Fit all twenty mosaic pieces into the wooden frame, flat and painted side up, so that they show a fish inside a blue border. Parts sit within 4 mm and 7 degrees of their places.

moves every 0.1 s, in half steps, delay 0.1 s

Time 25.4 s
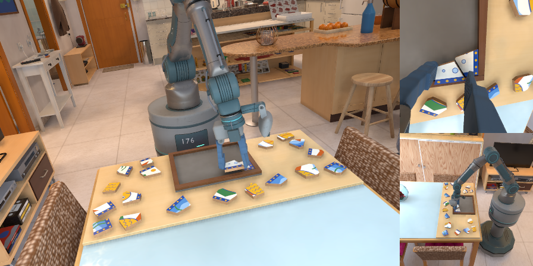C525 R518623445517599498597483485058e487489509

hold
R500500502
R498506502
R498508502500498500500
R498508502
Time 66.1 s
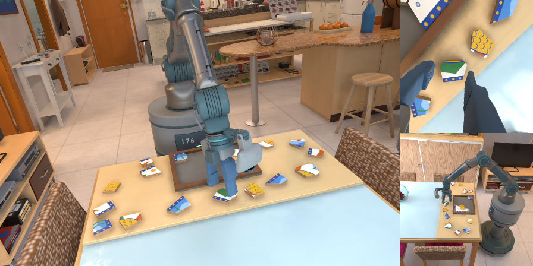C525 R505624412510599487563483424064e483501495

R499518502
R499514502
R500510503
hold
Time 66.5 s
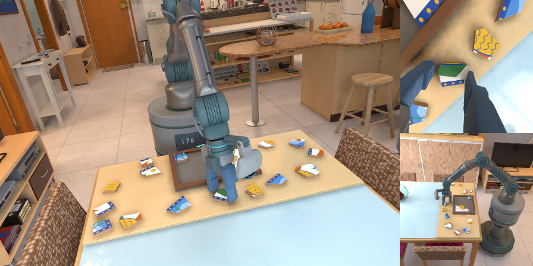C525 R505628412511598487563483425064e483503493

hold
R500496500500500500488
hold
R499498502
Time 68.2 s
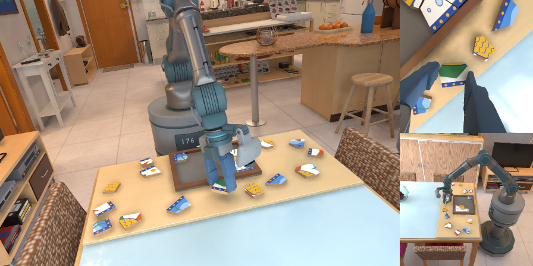C525 R505621415513598488569482430055e482498497

R493500596500442500500
R492504599503438500500
R494508585503444501500
R494510567502456499500
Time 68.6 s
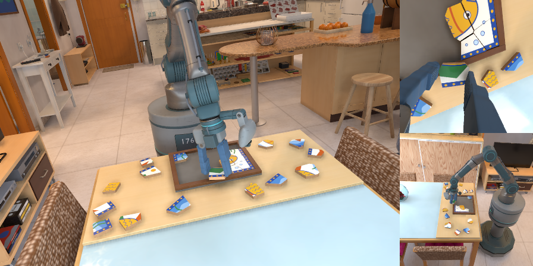C525 R504621435517598493591482464055e480489506

R496508543502474499500
R498504521502488500500
R499500508
hold
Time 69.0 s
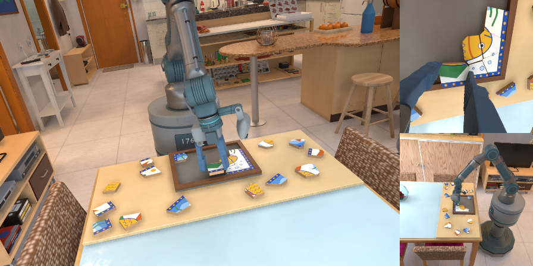C525 R503623444518598498597482485055e479487508

hold
hold
R500500502500500502500
R500504502498500502500
R500508502
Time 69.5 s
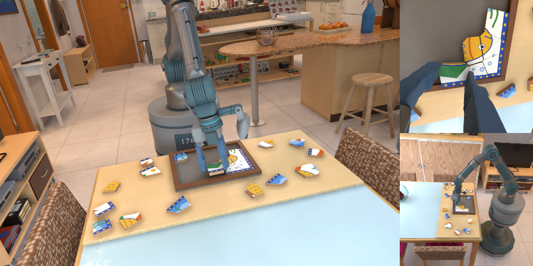C525 R503623445517598498597482485055e479488508

R498508500
R500508500
R502506502
R504504501500500500510
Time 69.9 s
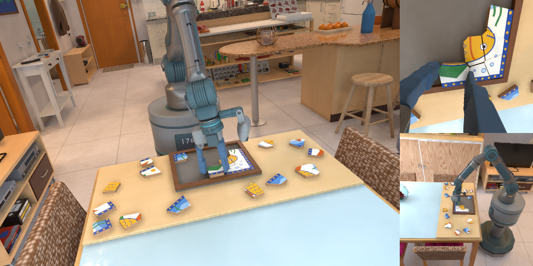C525 R503625444517599498597483485055e479489507

R502502502
R500500502500500500504
hold
hold
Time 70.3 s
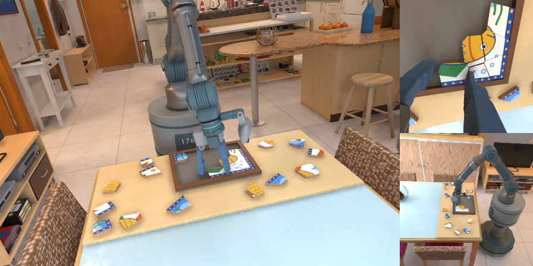C525 R503626444517599498597483485064e480489506

hold
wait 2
R500492500
R500486500
R498480502
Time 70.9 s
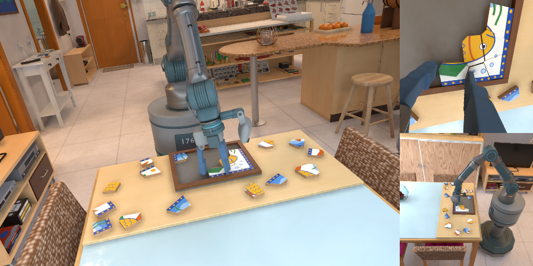C525 R504626444517599498597483485060e480489507

R494476503500500500487
R480474501
R461478498
R429486497500502500500
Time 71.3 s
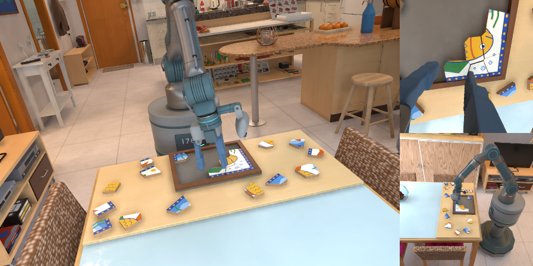C525 R501621444517599498597483485049e478487509

R400492493
R379494491500502498500
R369496491500504498500
R363498490500504498500
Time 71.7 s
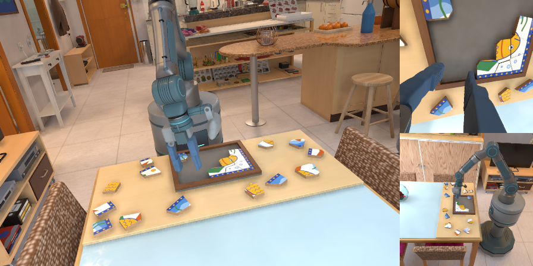C525 R478620442519598497597481484047e468486510

R362500490498504500500
R364500490498504500500
R366500491500504500500
R366502492500504500500
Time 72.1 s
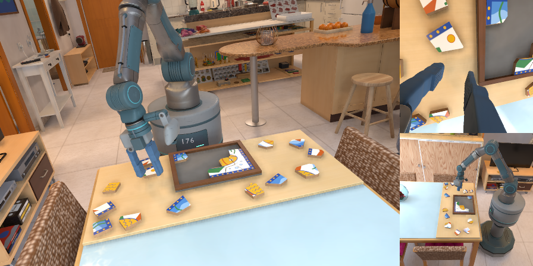C525 R448620440521598496596479481047e453488508

R372506491
R392508492500502500500
R417510493
R450508496498502502500
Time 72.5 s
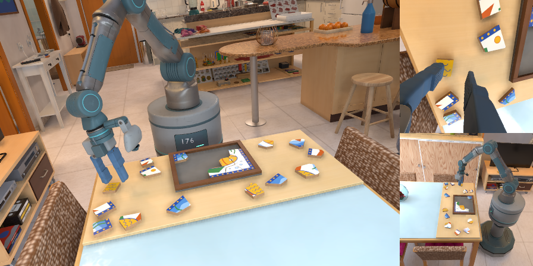C525 R422622438522597496595477479047e439493506

R477504499498502502500
R494500501
hold
hold
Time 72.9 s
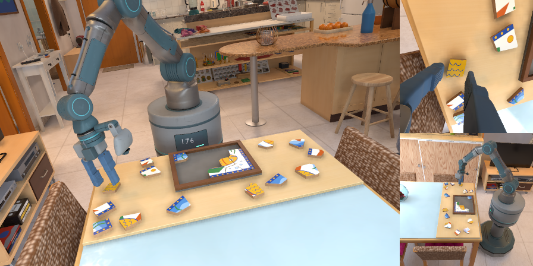C525 R417623438521598495595478478047e435496505

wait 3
R502496502
hold
hold
R502498502
hold
hold
R500506502
R500516502
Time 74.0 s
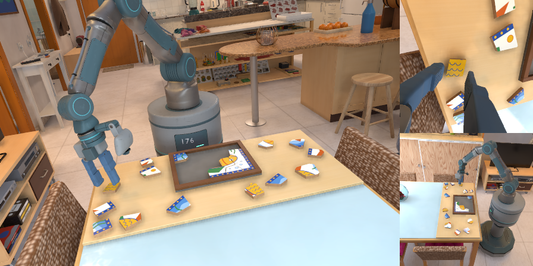C525 R417623438521598495595478478047e435496505

R502520502502500500500
R502518502
R502514502
R500508502
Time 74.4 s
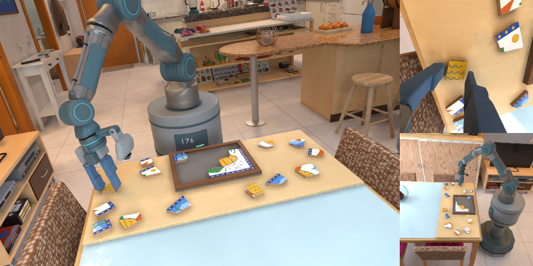C525 R418627438522598496595478478047e434498503

hold
R500500502
R502500502500500500488
hold
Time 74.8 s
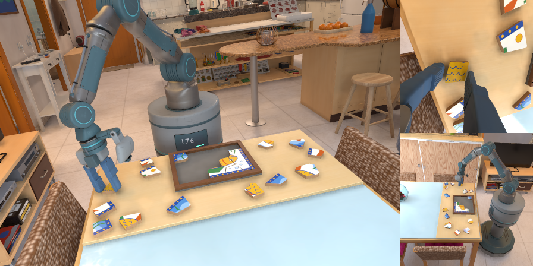C525 R417629438521598496595478478046e434499502

hold
hold
hold
R501498504498500500495
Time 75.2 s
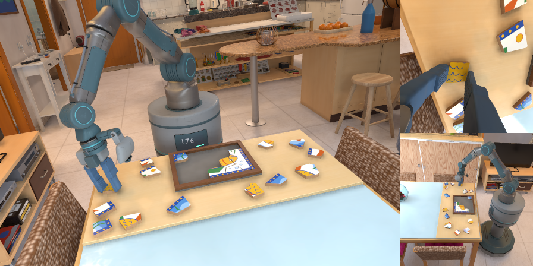C525 R417629438521598496595478478038e434499502

hold
R502498502500500500500
hold
hold
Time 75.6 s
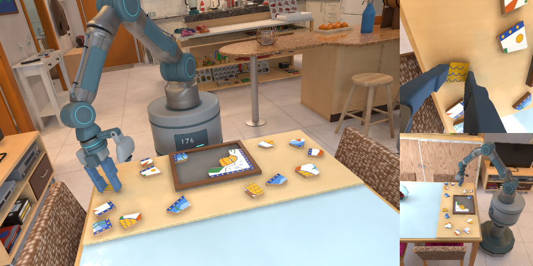C525 R418629438521598496595478478038e434499502

R500490502
R500482502
R502472502
R505466503500502500500
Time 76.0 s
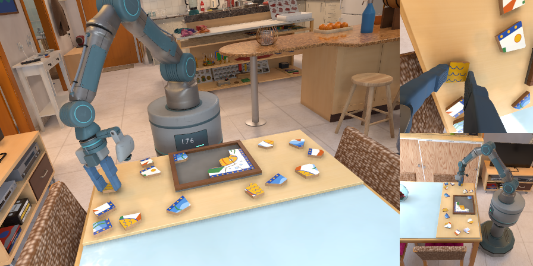C525 R417627438521598496595478478038e434498503

R518466506500508500500
R535470508500516500500
R563478513500530500500
R589488517500542500500
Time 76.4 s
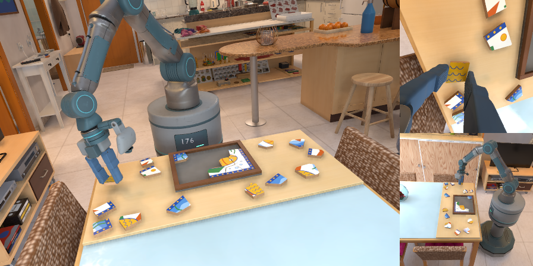C525 R421621438521598494594478472037e438493507

R607494522500552500500
R616496524499556498500
R619496525499558498500
R620498523499560498500
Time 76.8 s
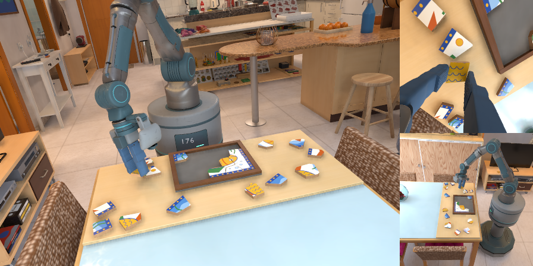C525 R443620442517598487577479440037e450485512

R619498523499560499500
R617498524500558500500
R609500521501552498500
R601504520499548497500
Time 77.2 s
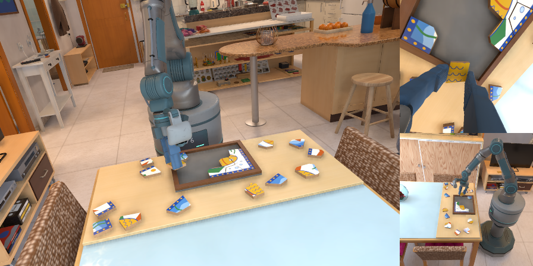C525 R469620447509598481543479412037e465480517

R587508518499544497500
R576510517501540498500
R555508513500528498500
R530504506500516498500
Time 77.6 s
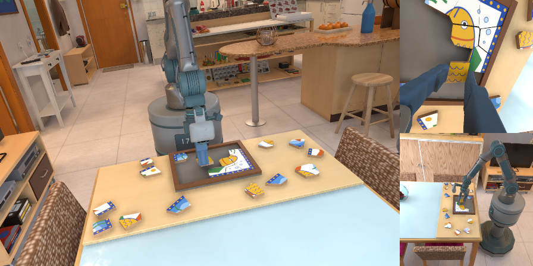C525 R489622450502598478512478403037e477480518

R510502503
R502500502500502500500
hold
hold
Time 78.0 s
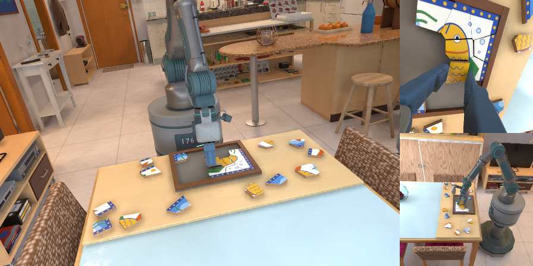C525 R493623451501598478505478403037e479481518

hold
hold
R498498502
hold
R498498502
R498498502
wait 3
R500502502
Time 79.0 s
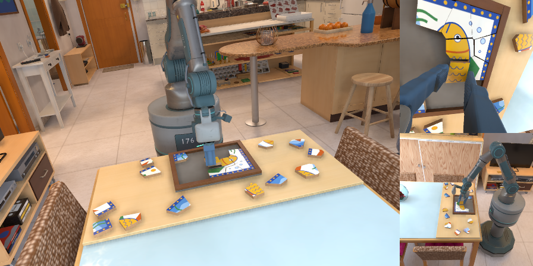C525 R493623451501598478505478403037e479481518

R500506502
R500508502
R500508502
R502506500
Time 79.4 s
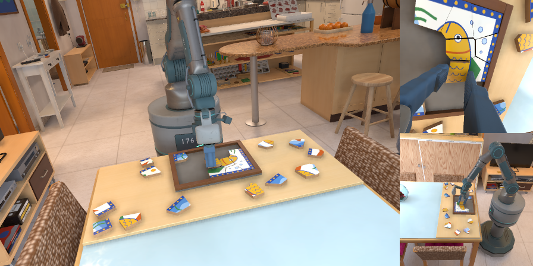C525 R493625451501598478505478403037e480482517

R502504500500500500510
R502502500
R500500502500500500504
hold
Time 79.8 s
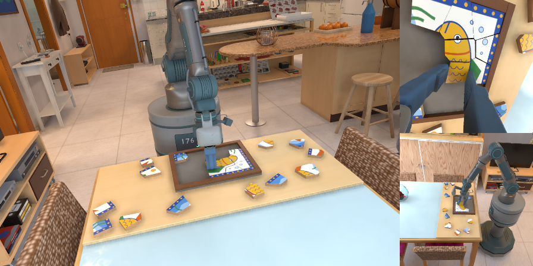C525 R493626451501598478505478402043e480483516

R500498502
hold
hold
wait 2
R500492502
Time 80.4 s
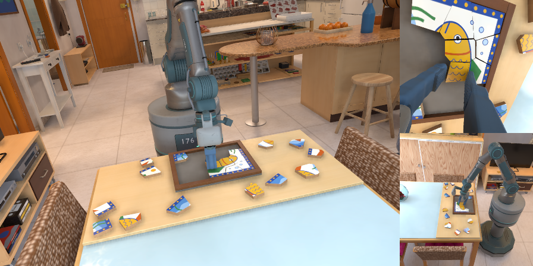C525 R493626451501598478505478402042e480483516

R500488502
R498480502
R496474502500502500519
R484474501500508500500
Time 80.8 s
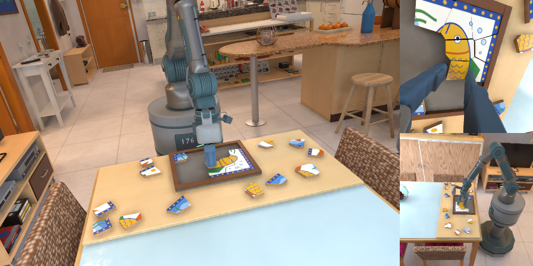C525 R493623451501598478504478402042e480482517

R468478503502516500500
R442484503502528500500
R418492503502538500500
R400496504502546500500
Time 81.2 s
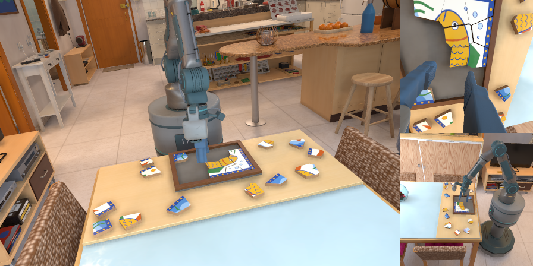C525 R483620451498598480489479403061e476479520

R389498505502552500500
R386498506502554500500
R388500507503554501500
R390502507501554502500
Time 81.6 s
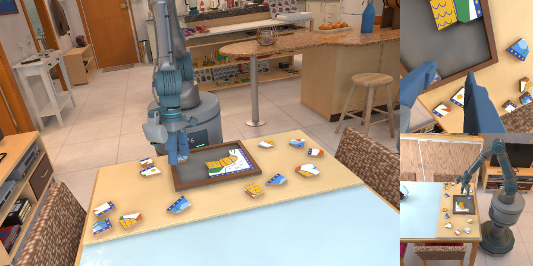C525 R460620452492598483452482414061e467479520

R393506506501552502500
R410508504501544502500
R431510505501534501500
R459506503500520503500
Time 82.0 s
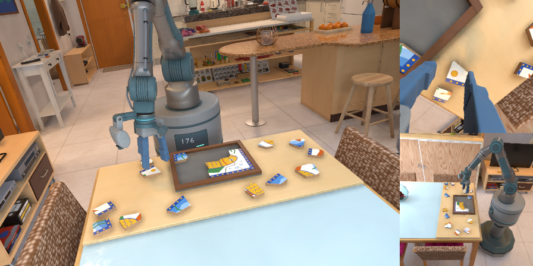C525 R439622453487599488425483436061e458481518

R480504502500510503500
R493500502
hold
hold
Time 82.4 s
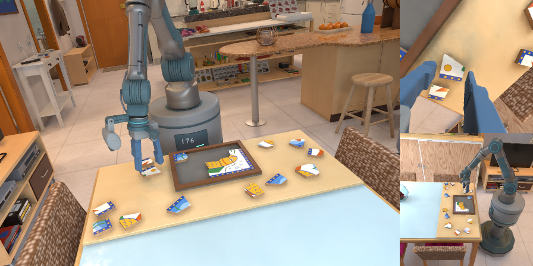C525 R434623453486598490421482441061e455482516

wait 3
R503496502
hold
hold
R502498501
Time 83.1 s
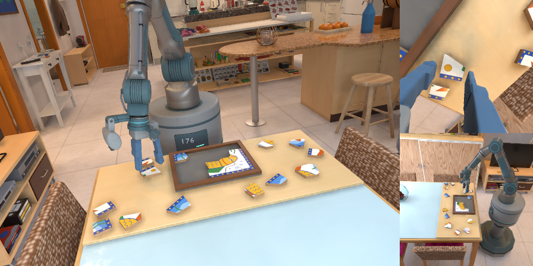C525 R434623453486598490421482441061e456482516

hold
R502500501
R502506501
R502516501
R500520503
R500520503
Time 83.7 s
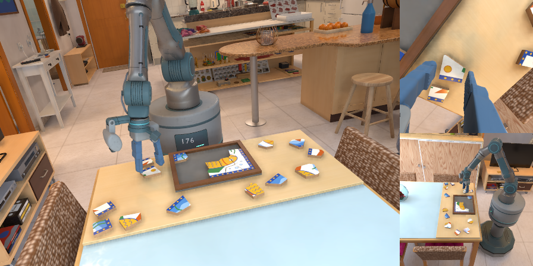C525 R435625453486598490421482441061e455483514

R502514501
R502508501
hold
R500500503
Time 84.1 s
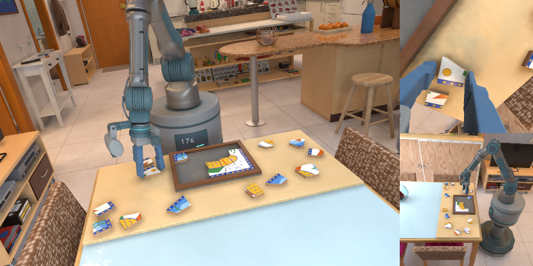C525 R435628453486598490421482441061e455485512

R500498503500500500488
hold
hold
R502498501
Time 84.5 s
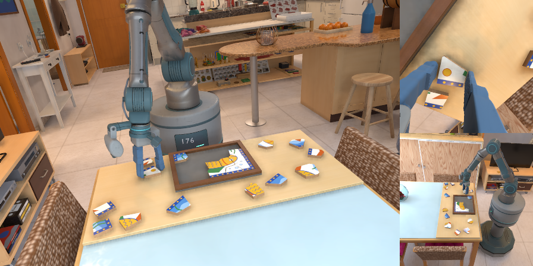C525 R434629453486598490421482441052e455485512

hold
R502498501500500500495
hold
hold
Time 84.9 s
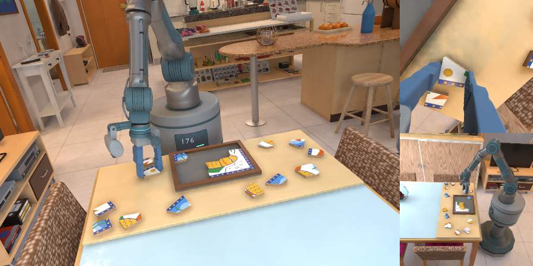C525 R435629453486598490421482441052e455485512

R502490501
R502482501
R502474504
R503466502500496500500
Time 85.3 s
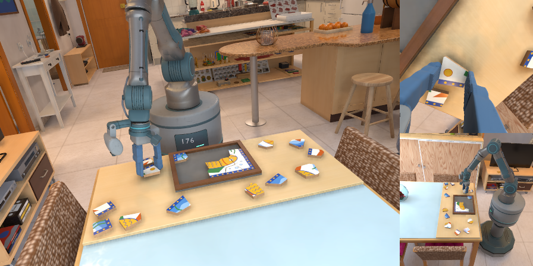C525 R435627453486598490421482441052e455484513

R510464500500486500500
R520470500500474500500
R534480497500454500500
R548490492500434500500
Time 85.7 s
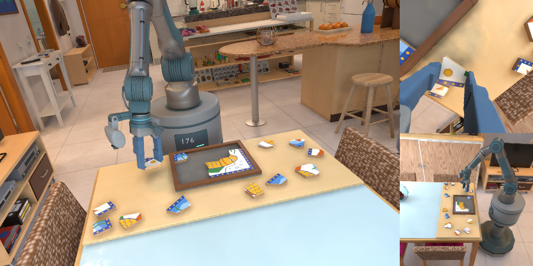C525 R438620453487598488431482430052e456481518

R559494491500420500500
R564496492499412498500
R567496492499410498500
R566498492500408498500
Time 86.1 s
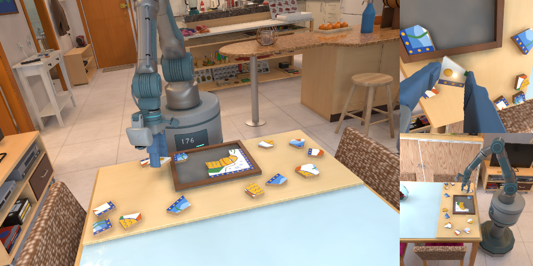C525 R450620451496598483484483403052e460480519

R566498491500408498500
R565498491500408498500
R567498490501408498500
R566498492502408496500
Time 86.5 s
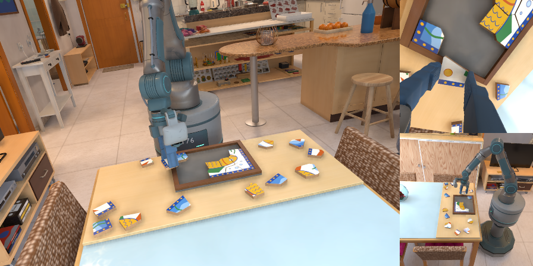C525 R464620448508599485551483416052e463480518

R566498491502408497500
R564498491501408499500
R564502491499410498500
R560506493499414498500
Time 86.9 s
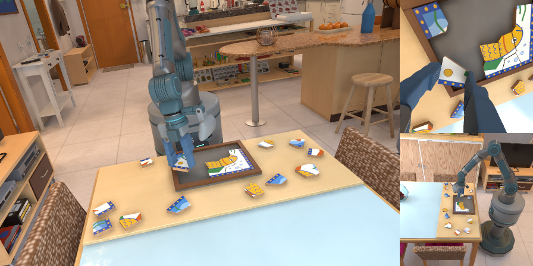C525 R479620446516599495593483468052e467483513

R550510494501428498500
R540510497502444498500
R524508499500466500500
R510504499498484500500
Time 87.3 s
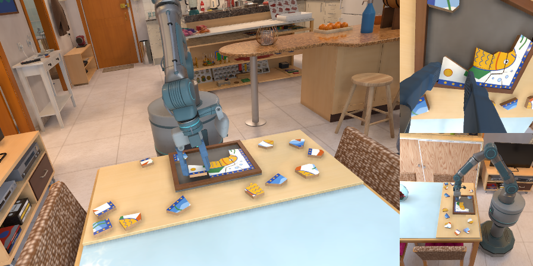C525 R489622444517598505597482516052e472488507

R504500501
hold
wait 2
R500500502
R499506504500500502500
